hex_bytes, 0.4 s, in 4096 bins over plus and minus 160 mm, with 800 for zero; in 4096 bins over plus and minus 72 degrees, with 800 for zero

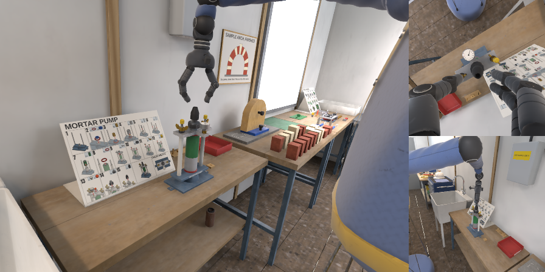R -14 153 906, -1 100 -3, -96 -2 -28, 59, tips 0 -41 176, 15 40 178, -15 40 178. Base. Camera 528, 3 33 94, 100 -9 0

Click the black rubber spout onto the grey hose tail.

ADB62762E8087EA8009B3800800800800800800800800800800800800
